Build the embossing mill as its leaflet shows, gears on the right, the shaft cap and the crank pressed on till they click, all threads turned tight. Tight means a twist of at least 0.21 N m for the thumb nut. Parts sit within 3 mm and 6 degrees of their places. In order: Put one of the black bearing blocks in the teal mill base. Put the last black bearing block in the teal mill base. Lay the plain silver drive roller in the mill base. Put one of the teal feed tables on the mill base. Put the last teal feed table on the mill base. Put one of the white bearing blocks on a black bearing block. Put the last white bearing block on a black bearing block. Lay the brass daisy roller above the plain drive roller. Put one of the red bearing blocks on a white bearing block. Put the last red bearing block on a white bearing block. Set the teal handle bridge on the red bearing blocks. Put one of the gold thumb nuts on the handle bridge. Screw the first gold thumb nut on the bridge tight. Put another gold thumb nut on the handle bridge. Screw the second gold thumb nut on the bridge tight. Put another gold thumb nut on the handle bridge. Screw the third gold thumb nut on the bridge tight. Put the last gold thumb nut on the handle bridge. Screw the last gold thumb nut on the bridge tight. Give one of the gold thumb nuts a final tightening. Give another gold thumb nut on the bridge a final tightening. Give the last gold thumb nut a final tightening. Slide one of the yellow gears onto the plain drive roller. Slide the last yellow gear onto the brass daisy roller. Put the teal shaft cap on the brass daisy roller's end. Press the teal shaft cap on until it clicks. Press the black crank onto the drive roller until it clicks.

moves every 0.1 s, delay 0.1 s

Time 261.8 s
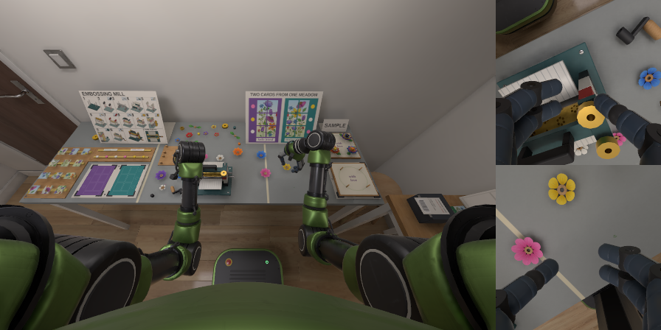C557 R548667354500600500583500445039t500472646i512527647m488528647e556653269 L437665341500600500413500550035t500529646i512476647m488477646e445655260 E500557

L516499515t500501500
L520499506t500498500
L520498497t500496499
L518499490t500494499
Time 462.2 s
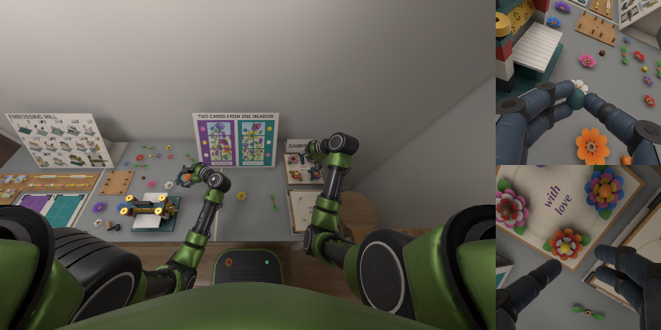C558 R569667354500600500565500424031t500475645i512524647m488523646e560653268 L420671332408539500490476597007t500513645i512488647m488488646e439656235 E500557

L507506422492501537500
L505517439494501529500
L503528457495500520500
L502526476497500512500
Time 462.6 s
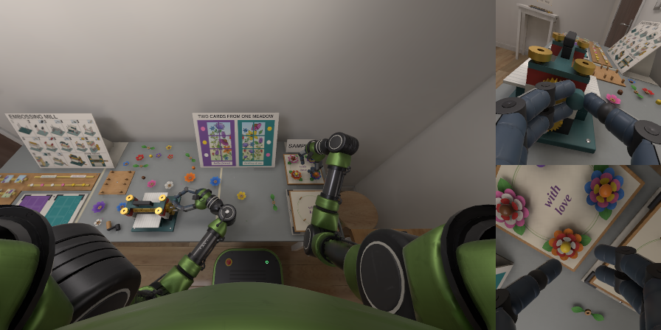C558 R569667354500600500565500424031t500475645i512524647m488523646e560653268 L422676309400503501500482598007t500513645i512488647m488488646e429654224 E500557

L501516488
L500506495
hold
hold
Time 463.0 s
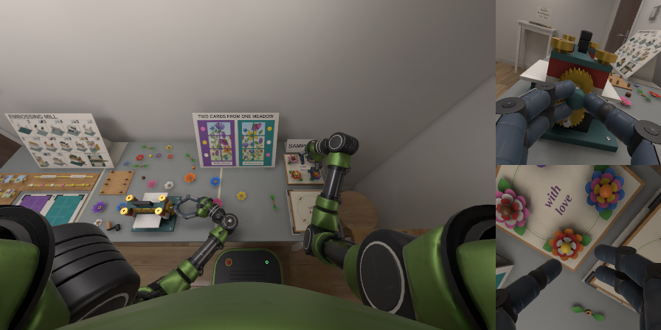C558 R569667354500600500565500424031t500475645i512524647m488523646e560653268 L422678307400499500500483599007t500513645i512488647m488488646e429654224 E500557

hold
L500500500500499500500
L500500500500498500500
L500500500500496500500
L500500500500495501500
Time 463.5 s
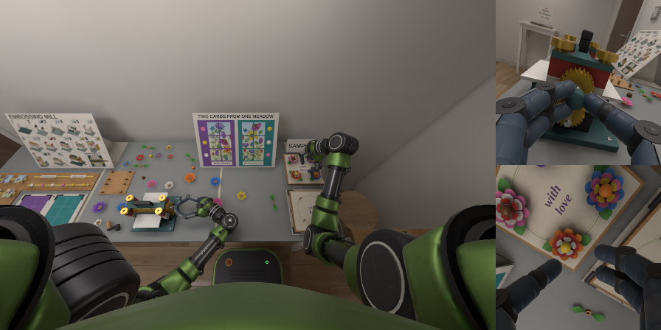C558 R569667354500600500565500424031t500475645i512524647m488523646e560653268 L422678308400499499499483599007t500513645i512488647m488488646e429654225 E500557

L500500500500495501500
L500500500501495502500
L497499500501495502500
L493500500
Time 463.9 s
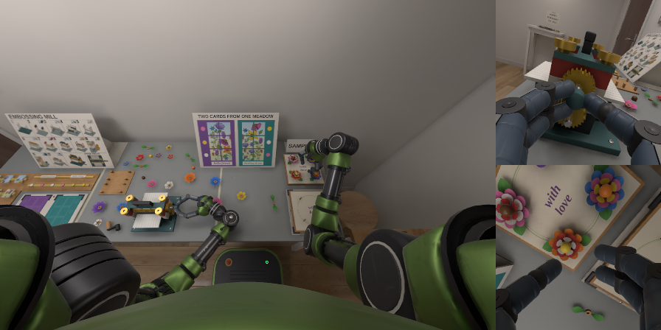C558 R569667354500600500565500424031t500475645i512524647m488523646e560653268 L421678308400497492493482598007t500513645i512488647m488488646e432655227 E500557

L490500499500497501500
L489500499
L490499499
L492499499
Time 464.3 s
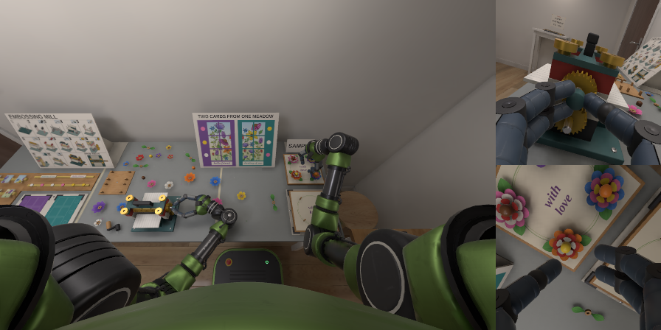C558 R569667354500600500565500424031t500475645i512524647m488523646e560653268 L418678308401497490491482598007t500513645i512488647m488488646e432655227 E500557

hold
hold
L499500499
hold
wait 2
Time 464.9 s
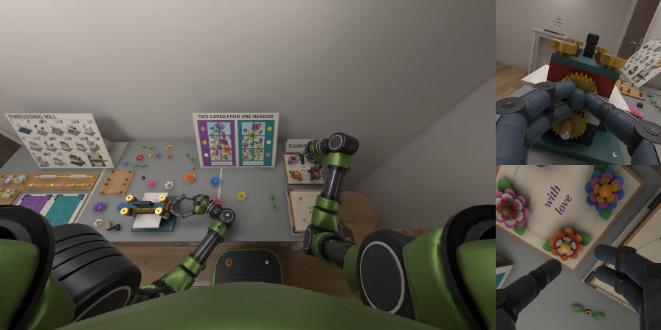C558 R569667354500600500565500424031t500475645i512524647m488523646e560653268 L417678308401497490491482598007t500513645i512488647m488488646e432654226 E500557

L499499499t500495499i500506498m500505499
Lt500498499i500502499m500502499
Lt500501500i500499500m500499500
Lt500502500i500498500m500498500
Lt500503500i500497500m500496500
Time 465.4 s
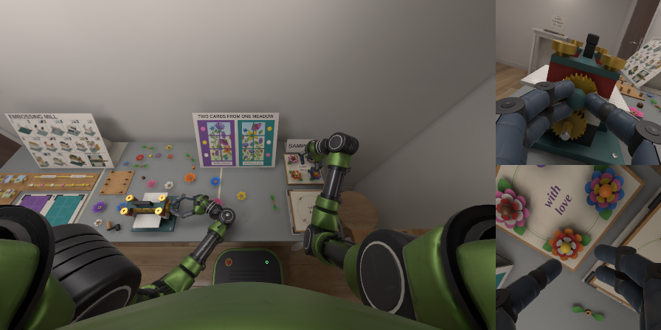C558 R569667354500600500565500424031t500475645i512524647m488523646e560653268 L417678308401497490491482598010t500514645i512487647m488487646e432654226 E500557

Lt500504500i500496500m500496500
Li500496500m500496500
Lm500498500
Li500498500m500499500
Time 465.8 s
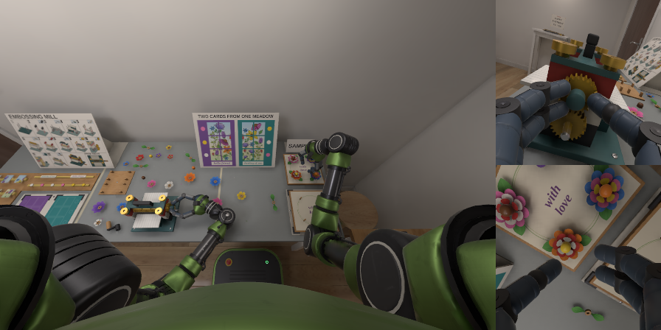C558 R569667354500600500565500424031t500475645i512524647m488523646e560653268 L417678308401497490491482598019t500518645i512483647m488483646e432654226 E500557

Lt500501500m500499500
Li500499500
L502500499
L505500499t500501500
L508500500m500499500
L509500500
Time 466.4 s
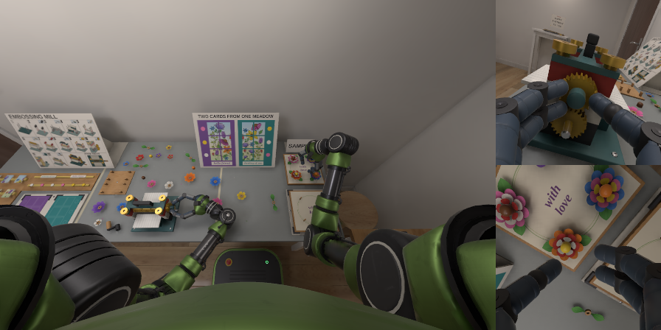C558 R569667354500600500565500424031t500475645i512524647m488523646e560653268 L418678308401497490491482598021t500519645i512482647m488482646e432655227 E500557

L507499500
L504499499
hold
hold
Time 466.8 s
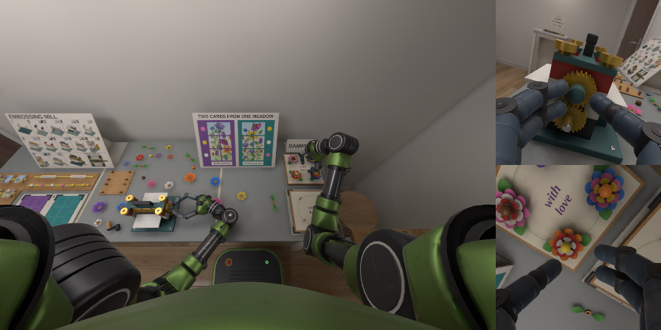C558 R569667354500600500565500424031t500475645i512524647m488523646e560653268 L420678308401497490491482598021t500520645i512482647m488481646e433655228 E500557

hold
Lt500496500i500506500m500504500
hold
Lt500496500m500504500
Lt500496500i500506499m500504500
Lt500496500i500506499m500504500
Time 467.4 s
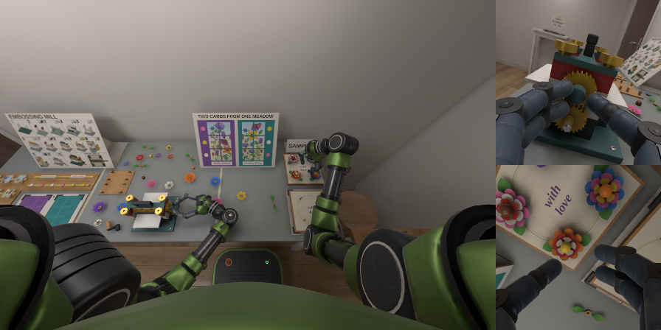C558 R569667354500600500565500424031t500475645i512524647m488523646e560653268 L420678308401497490491482598013t500516645i512487647m488485646e433655228 E500557

Lt500496500i500505500m500504500
Lt500496500i500504500m500505500
Lt500496500i500504500m500505500
Lt500496500i500504500m500505500
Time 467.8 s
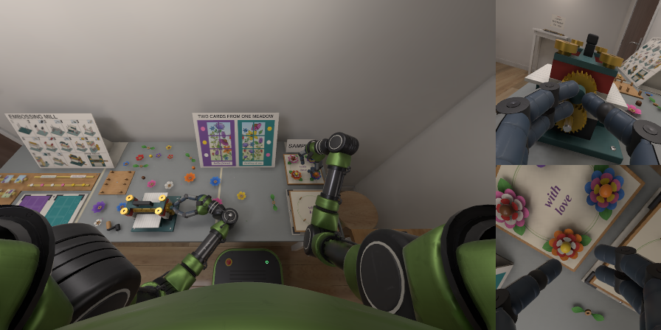C558 R569667354500600500565500424031t500475645i512524647m488523646e560653268 L420678308401497490491482598002t500510645i512493647m488490647e433655228 E500557

Lt500496500i500499500m500505500
L499500500i500501500m500501500
L497500500t500489494i500510495m500509495
L494500499t500481489i500517492m500517491
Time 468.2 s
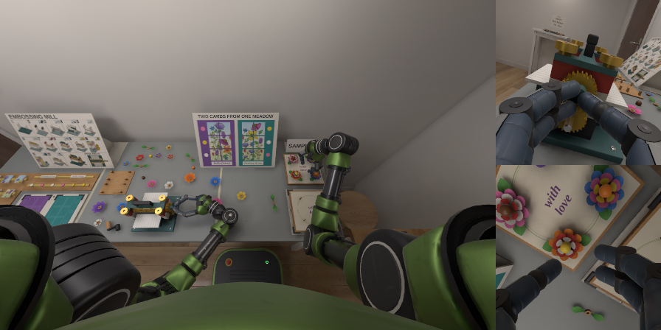C558 R569667354500600500565500424031t500475645i512524647m488523646e560653268 L420678308401497490491482598000t500507645i512493647m488491648e433655228 E500557

L491500499t500477485i500522488m500521488
L489500499t500475483i500524487m500524487
L487500499t500472480i500526485m500526485
L486500499t500472481
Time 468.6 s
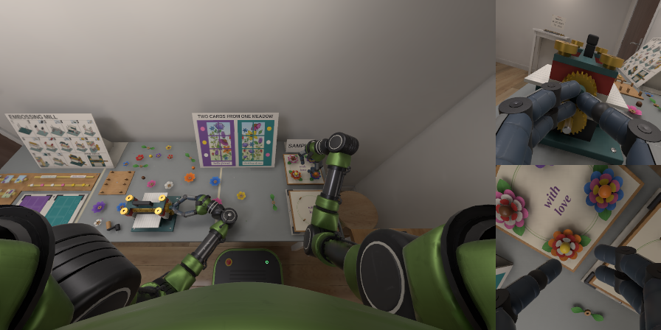C558 R569667354500600500565500424031t500475645i512524647m488523646e559653268 L418678308401497490490482598000t500507644i512493647m488491647e432655227 E500557

hold
hold
hold
hold
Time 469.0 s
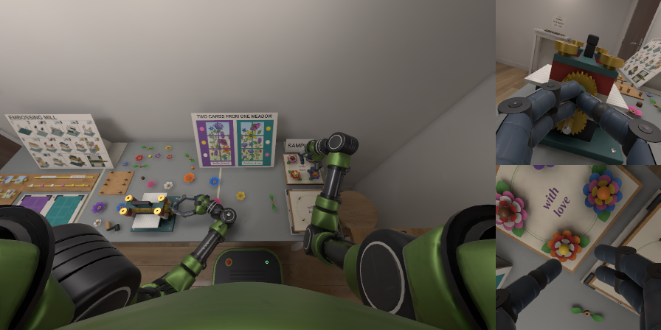C558 R568667354500600500565500424031t500475645i512524647m488523646e558653268 L417678308401497489490482598000t500507644i512493646m488491647e431655227 E500557

hold
L490500499t500474483i500524487m500524487
L493500499t500477486i500522489m500522489
L497500499t500480488i500520490m500519490
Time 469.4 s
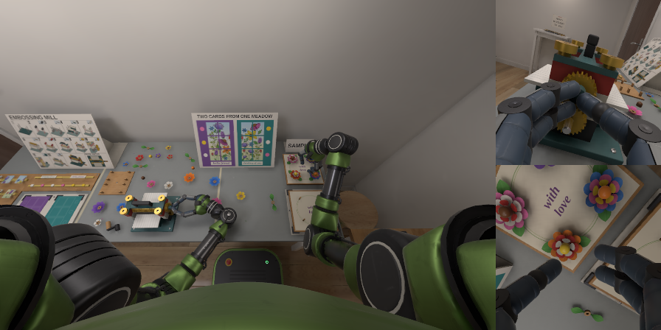C558 R568667354500600500565500424031t500475645i512524647m488523646e559653268 L418678308401497489490482598000t500507644i512493646m488491647e432655227 E500557

L500500499t500481489i500518491m500518491
L500500499t500488493i500512494m500512494
Lt500501499i500498499m500500498
Lt500511501i500489500m500491500
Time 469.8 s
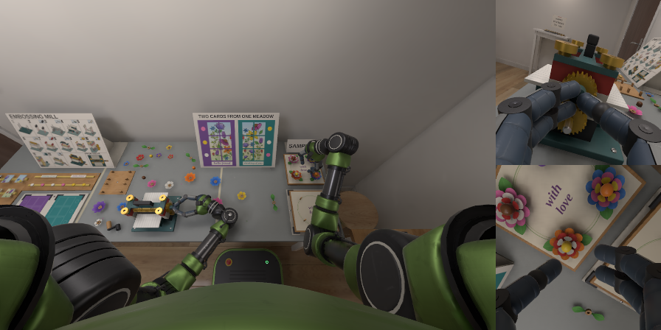C558 R569667354500600500565500424031t500475645i512524647m488523646e560653268 L420678308401497490490482598000t500508644i512493646m488491646e433655228 E500557

Lt500513502i500487501m500489500
Lt500512502i500488501
Lt500505501i500495501m500495501
Lm500499500
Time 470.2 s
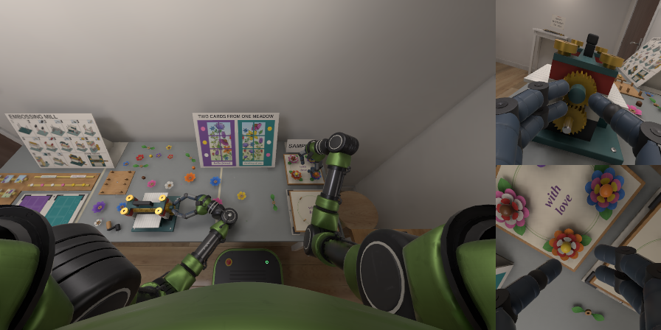C558 R569667354500600500565500424031t500475645i512524647m488523646e560653268 L419678308401497490491482598022t500520646i512481647m488481647e432655227 E500557

hold
L497500499
L495500499
L493500499
L492499499
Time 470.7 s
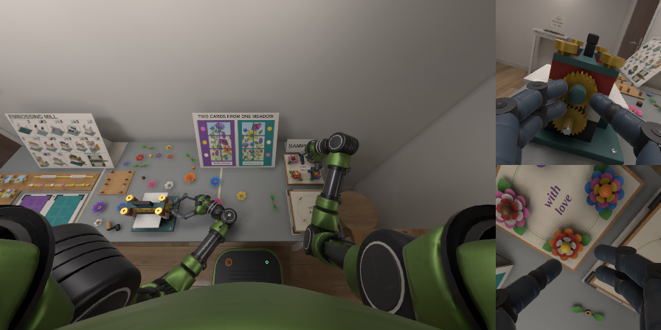C558 R569667354500600500565500424031t500475645i512524647m488523646e560653268 L418678308401497490491482598022t500520646i512481647m488481646e432655227 E500557

hold
hold
L499500499
Lt500496500i500505500m500504500
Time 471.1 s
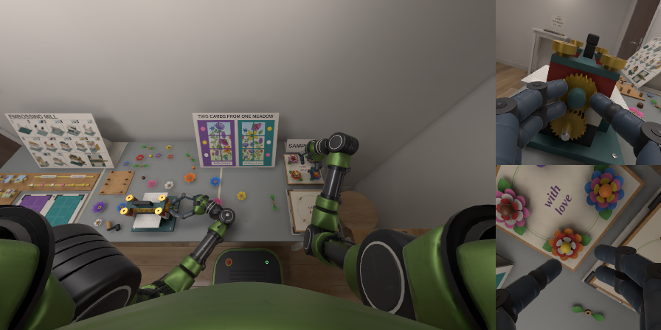C558 R569667354500600500565500424031t500475645i512524647m488523646e560653268 L417678308401497490491482598022t500520646i512481647m488481646e432654226 E500557

Lt500495500i500506500m500505500
Lt500495500
Lt500495500i500506500m500505500
Lt500495500i500506500m500505500
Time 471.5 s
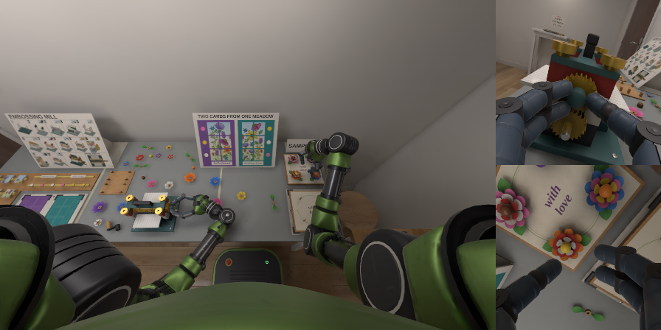C558 R569667354500600500565500424031t500475645i512524647m488523646e560653268 L417678308401497490491482598012t500515646i512486647m488486647e432654226 E500557

Lt500499500i500501500m500505500
Lt500496498i500504498m500503499
Lt500489495i500509496m500507497
Lt500484493i500513494m500510495
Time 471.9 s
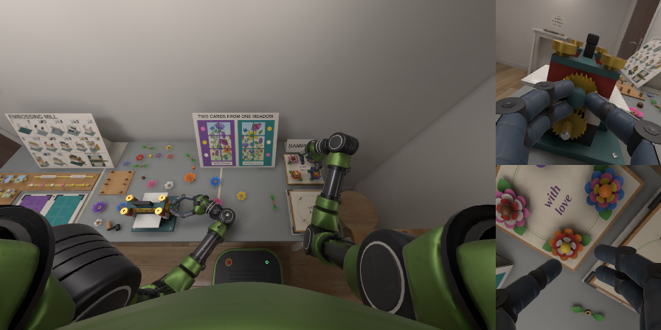C558 R569667354500600500565500424031t500475645i512524647m488523646e560653268 L417678308401497490491482598008t500513645i512488647m488488646e432654226 E500557

Lt500488495i500510496m500508496
Lt500488495i500510496
Lm500508497
Li500511496
hold
Lt500487494m500509496
hold
Lt500486494i500512495m500510496
L501500499
L504500499
L505500499t500485493i500513494m500511495
Lt500484493i500514494m500512495
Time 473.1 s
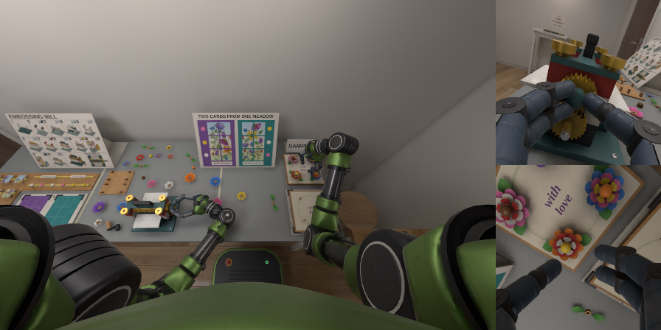C558 R569667354500600500565500424031t500475645i512524647m488523646e560653268 L417678308401497490491482598007t500512645i512488647m488489646e432654226 E500557

hold
hold
L499500500
L497500500
hold
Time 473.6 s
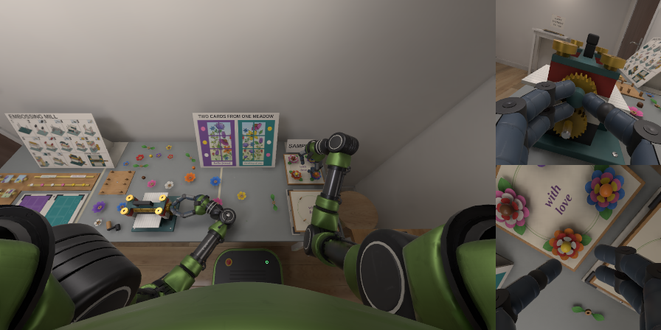C558 R569667354500600500565500424031t500475645i512524647m488523646e560653268 L417678308401497490491482598006t500512645i512488647m488489646e433654226 E500557

L498500499
hold
hold
hold
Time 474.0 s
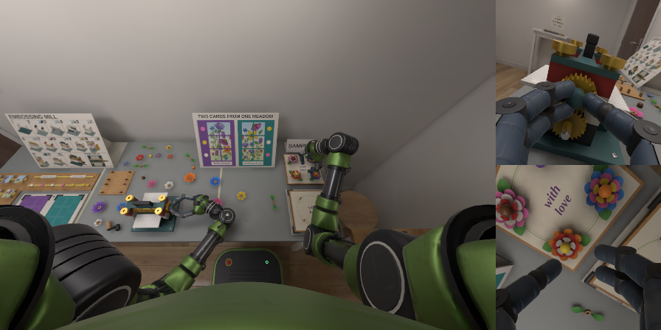C558 R569667354500600500565500424031t500475645i512524647m488523646e560653268 L417678308401497490491482598006t500512645i512488647m488489646e432654226 E500557

hold
hold
Lt500490496i500510496m500508497
Lt500498499i500502499m500502499
Lt500501500i500499500m500499500
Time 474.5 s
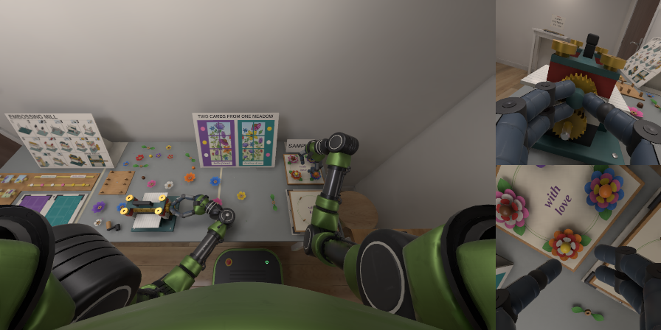C558 R569667354500600500565500424031t500475645i512524647m488523646e560653268 L417678308401497490491482598007t500512645i512488647m488488646e432654226 E500557

Lt500502500i500498500m500498500
Lt500503500i500497500m500497500
Lt500505500i500494500m500495500
Lt500509500i500491499m500491500
Lt500510500m500493500
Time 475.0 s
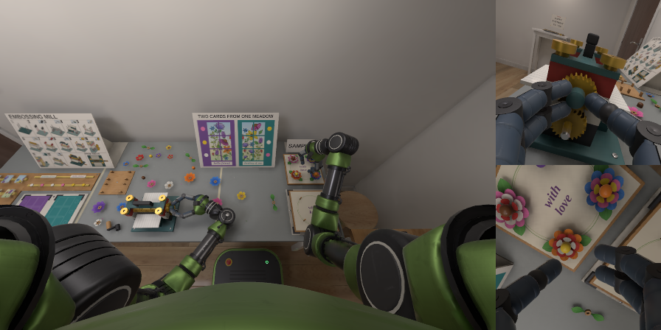C558 R569667354500600500565500424031t500475645i512524647m488523646e560653268 L417678308401497490491482598015t500516645i512483647m488484646e432654226 E500557

Li500496500
Lt500502500i500499500
L502498500t500499500
L510496501502499498500i500501500
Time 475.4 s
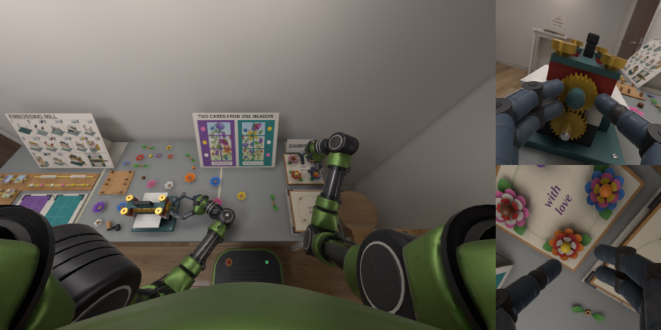C558 R569667354500600500565500424031t500475645i512524647m488523646e560653268 L417678308401497490491482598029t500524645i512478646m488478646e432654226 E500557

L516492504504498495500
L518484509510495490500
L512476514515491485500t500502500i500498500m500498500
L500468517521487479500
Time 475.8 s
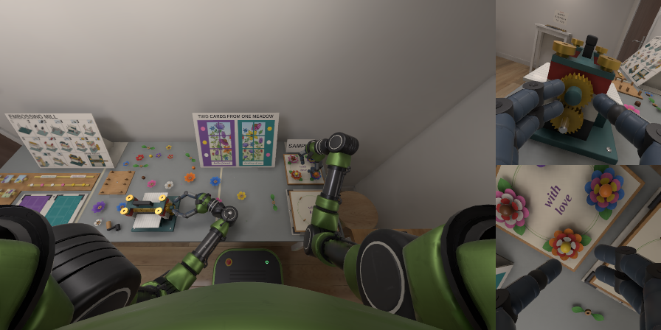C558 R569667354500600500565500424031t500475645i512524647m488523646e560653268 L421675310401504487486477596028t500523645i512478646m488478646e435655230 E500557

L488463517525484475500
L478459516529482473500
L470458512531480472500
L463457508534479472500
